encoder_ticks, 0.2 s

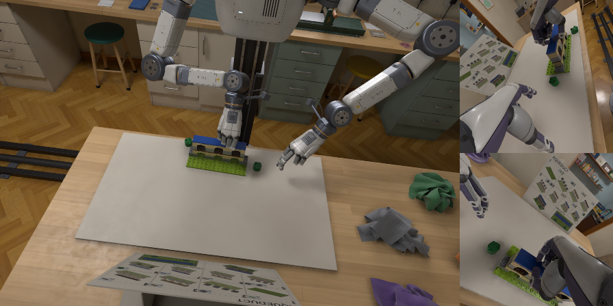R joints 18 22 -65 118 -9 -91 69, 392 -28 100, 1 1 -100, 100 -4 1, 3, tips 17 34 104, 18 61 106, 6 43 75, -10 40 66, -22 39 59. L joints 80 58 -129 113 31 -16 40, 413 196 86, 1 0 -100, -58 81 -1, 96, tips 15 12 123, 23 -106 124, 6 -106 125, -10 -40 66, -21 -39 60. Torso joints 857. Base. Camera 1040 -44 851, -63 1 -78, -9 99 9
2251,2297,1309,3388,1941,1013,2828,3,17,34,104,18,61,106,6,43,75,-10,40,66,-22,39,59,2956,2710,583,3335,2395,1867,2503,96,15,12,123,23,-106,124,6,-106,125,-10,-40,66,-21,-39,60,857,0,0,2048

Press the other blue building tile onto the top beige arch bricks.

2242,2296,1303,3351,1938,1043,2835,4,18,34,106,18,61,107,6,44,74,-10,40,66,-22,39,59,2963,2705,575,3328,2405,1874,2500,96,15,12,123,23,-106,124,6,-106,125,-10,-40,66,-21,-39,59,856,0,0,2048
